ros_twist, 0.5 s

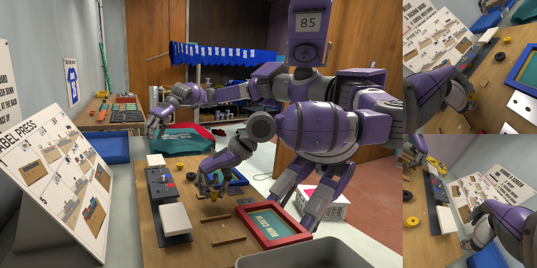R 646 -223 129, 37 -2 -93, 81 50 31, 45, tips 15 17 124, 24 77 125, 6 77 125, -10 40 66. L 619 125 62, 0 1 -100, -77 64 1, 17, tips 15 -29 124, 24 -59 125, 7 -62 125, -10 -43 55. Base. Camera 954 562 390, -53 -80 -29, -84 54 3

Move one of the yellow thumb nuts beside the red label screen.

right_twist: {linear: {x: -0.050, y: 0.129, z: -0.036}, angular: {x: 0.03, y: 0.00, z: 0.21}}
right_gripper: {position: 0.046}
right_thumb: {thumb_x: 0.000, thumb_y: 0.000, thumb_z: 0.000}
right_index: {index_x: 0.000, index_y: 0.000, index_z: 0.000}
right_middle: {middle_x: 0.000, middle_y: 0.000, middle_z: 0.000}
right_ring: {ring_x: 0.000, ring_y: 0.000, ring_z: 0.000}
left_twist: {linear: {x: -0.001, y: 0.000, z: -0.042}, angular: {x: -0.03, y: 0.00, z: -0.02}}
left_gripper: {position: 0.002}
left_thumb: {thumb_x: 0.000, thumb_y: 0.008, thumb_z: 0.004}
left_index: {index_x: 0.002, index_y: -0.004, index_z: 0.002}
left_middle: {middle_x: -0.001, middle_y: -0.004, middle_z: 0.000}
left_ring: {ring_x: 0.000, ring_y: 0.000, ring_z: 0.000}
cmd_vel: {linear: {x: 0.000, y: 0.000}, angular: {z: 0.000}}
